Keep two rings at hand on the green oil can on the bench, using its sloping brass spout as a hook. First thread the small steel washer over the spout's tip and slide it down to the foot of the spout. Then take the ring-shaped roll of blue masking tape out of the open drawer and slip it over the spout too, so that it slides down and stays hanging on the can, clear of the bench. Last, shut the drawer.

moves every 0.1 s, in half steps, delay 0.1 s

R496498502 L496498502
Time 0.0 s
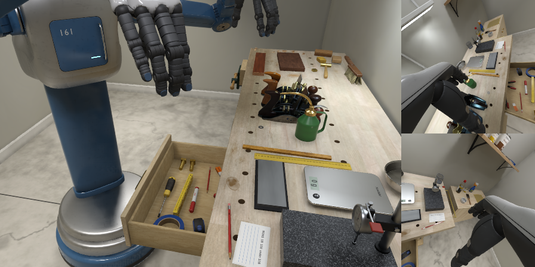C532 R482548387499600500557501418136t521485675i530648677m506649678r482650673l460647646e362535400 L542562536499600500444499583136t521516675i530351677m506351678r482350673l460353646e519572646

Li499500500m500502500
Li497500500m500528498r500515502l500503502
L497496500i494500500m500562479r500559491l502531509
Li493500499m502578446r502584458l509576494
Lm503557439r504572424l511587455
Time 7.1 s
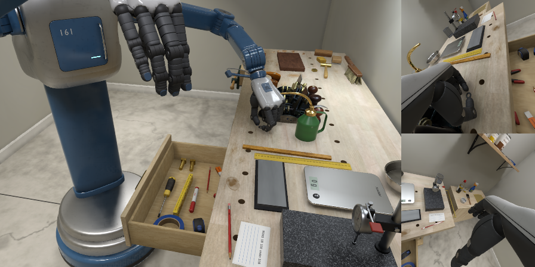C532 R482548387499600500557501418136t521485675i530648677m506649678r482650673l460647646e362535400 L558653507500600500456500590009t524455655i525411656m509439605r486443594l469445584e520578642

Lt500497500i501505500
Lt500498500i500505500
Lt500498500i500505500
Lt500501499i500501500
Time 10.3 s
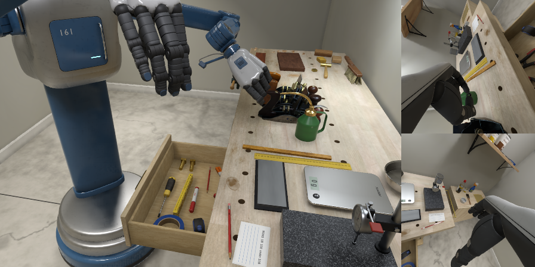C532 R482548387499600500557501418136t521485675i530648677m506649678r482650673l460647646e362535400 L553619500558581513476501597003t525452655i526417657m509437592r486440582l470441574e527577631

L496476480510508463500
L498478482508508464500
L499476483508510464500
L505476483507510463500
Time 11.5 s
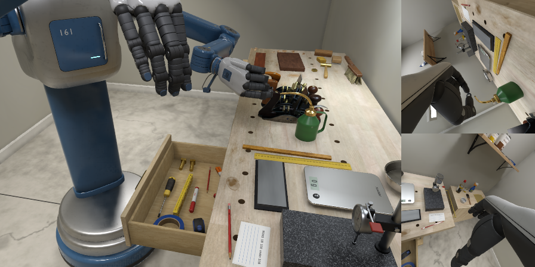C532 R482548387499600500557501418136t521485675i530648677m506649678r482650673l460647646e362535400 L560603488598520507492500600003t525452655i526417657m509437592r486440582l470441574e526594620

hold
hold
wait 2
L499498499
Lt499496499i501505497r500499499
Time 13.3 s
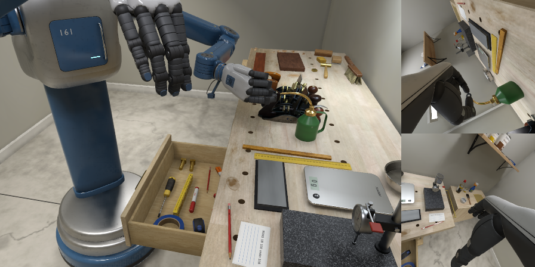C532 R482548387499600500557501418136t521485675i530648677m506649678r482650673l460647646e362535400 L564608487598517506494500600003t524452655i525417657m509437596r486441585l470443577e525594621

L504498501
L501496501
hold
hold
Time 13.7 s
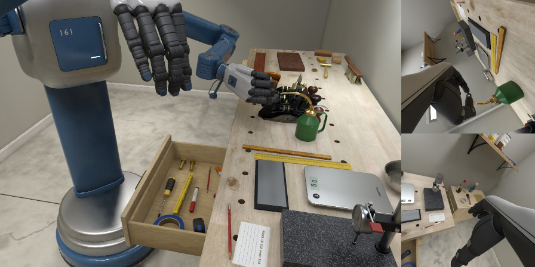C532 R482548387499600500557501418136t521485675i530648677m506649678r482650673l460647646e362535400 L565608487598517506494500600003t524452655i525417657m509437596r486441585l470443577e525593622

hold
L500496503
L504496501499500499500
L511496502
L516496501
L517494502
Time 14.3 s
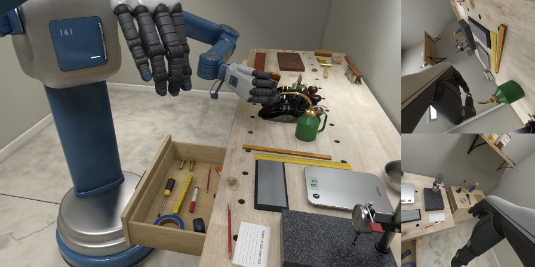C532 R482548387499600500557501418136t521485675i530648677m506649678r482650673l460647646e362535400 L567608487598517506494501600003t524452655i525417657m509437596r486441585l470443577e525593622

L516494501
L514496502
L510496501
L503496503
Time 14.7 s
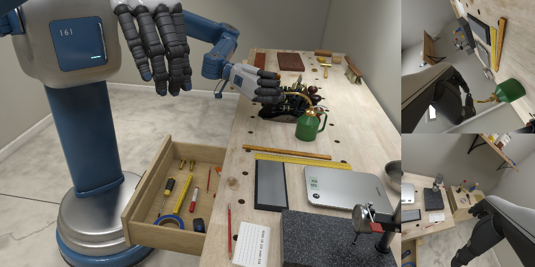C532 R482548387499600500557501418136t521485675i530648677m506649678r482650673l460647646e362535400 L571607488598517506494500600003t524452655i525417657m509437596r486441585l470443577e526591623

L499496501
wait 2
Lt500498499i500501499
Lt499500500i500501500
L496496502500498500500t500501500i500499500
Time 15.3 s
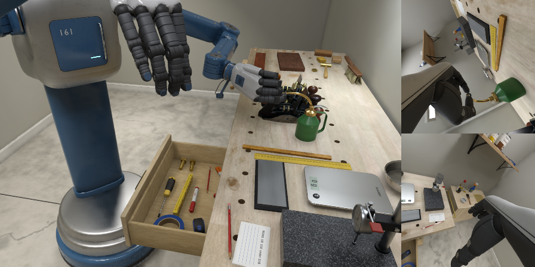C532 R482548387499600500557501418136t521485675i530648677m506649678r482650673l460647646e362535400 L572607488598517506494501600003t524452655i525417657m509437596r486441585l470443577e526590623

L490498502
L487498502i500498500
L489498500m500500503r500500503l500501502
L493496502t501499500r500500504l500501505
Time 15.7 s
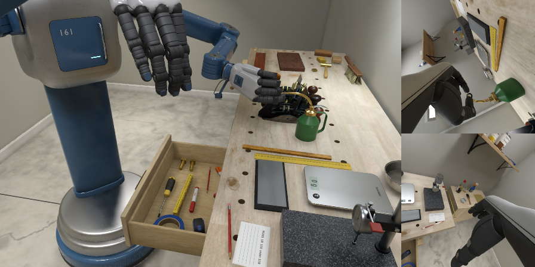C532 R482548387499600500557501418136t521485675i530648677m506649678r482650673l460647646e362535400 L570607488598517507493501600005t524453655i525416657m509437596r486441585l470443577e525591623

Lm500500503r499499505l500501506
Lm500500503r499500503
Lm500500503r500500503
Lm500500503r500501502l501500502
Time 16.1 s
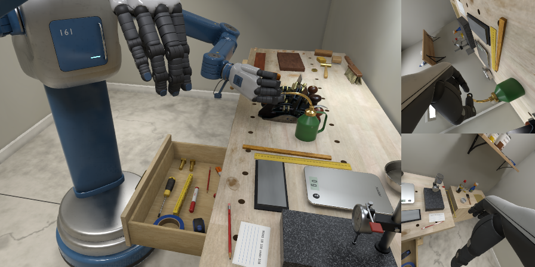C532 R482548387499600500557501418136t521485675i530648677m506649678r482650673l460647646e362535400 L570607488598517507493500600004t525452655i525415657m509438600r485441590l469444583e525591623

Lm500500503r500501502
Lm499500503
Lm499500503r500501501
L497498500501500501500t500497500i500503500r500501501
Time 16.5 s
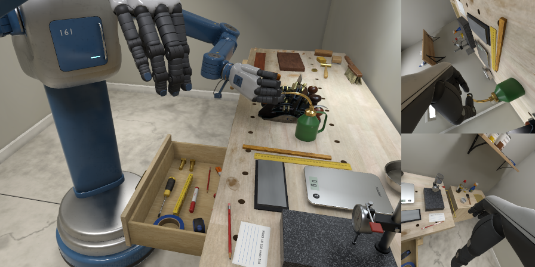C532 R482548387499600500557501418136t521485675i530648677m506649678r482650673l460647646e362535400 L570607488598517507493500600004t525452655i525415657m509438603r486442593l470444585e525591623

Lt500497499i500503499m500500501r500501500l500500499
L501496501t500499499i500502499m500500501r500501501l501500500
L504496501t500500499i500501499
L510496501500502500500t500498499i501503499m500500498r500500499l500500498
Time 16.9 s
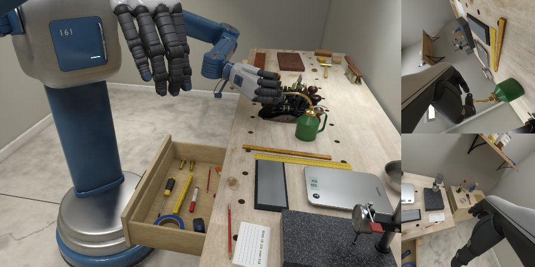C532 R482548387499600500557501418136t521485675i530648677m506649678r482650673l460647646e362535400 L571607488598518507493500600001t525450654i526417656m509438605r486443593l470444584e526591623

L514496502t500501500i499500500m500500501r500500501l500501500
L521496503t500499500i500502500m500500499r500500499l500500499
L521496503500500503500t500497499i500503499m500500496r500500496l501499497
L524496503500500508500m500500495l501499496
